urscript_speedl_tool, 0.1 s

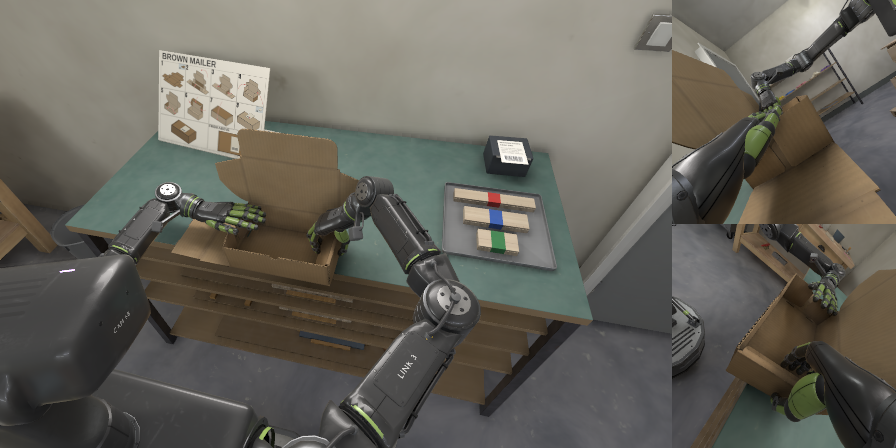R -20 728 582, 6 100 -3, -96 7 25, 45, tips 17 28 123, 21 85 125, 4 91 126, -12 90 121, -28 88 109. L -266 748 636, 59 77 -24, -75 63 19, 27, tips 51 -106 74, 26 -141 100, 5 -153 101, -18 -145 97, -40 -124 85. Base. Camera 1564, -1 73 68, 100 2 0

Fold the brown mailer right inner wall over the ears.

speedl(in_tool([-0.002, -0.010, 0.004, -0.10, 0.01, -0.02]), a=5) # right
rq_move(167) # right
set_thumb([0.001, 0.010, -0.003]) # right
set_index([0.001, -0.014, 0.000]) # right
set_middle([0.000, 0.000, 0.000]) # right
set_ring([0.000, -0.010, 0.000]) # right
set_little([0.000, -0.012, 0.000]) # right
speedl(in_tool([0.000, 0.000, 0.000, 0.00, 0.00, 0.00]), a=5) # left
rq_move(182) # left
set_thumb([0.000, 0.000, 0.000]) # left
set_index([0.000, 0.000, 0.000]) # left
set_middle([0.000, 0.000, 0.000]) # left
set_ring([0.000, 0.000, 0.000]) # left
set_little([-0.001, -0.012, -0.012]) # left
set_base([0.000, 0.000, 0.00])
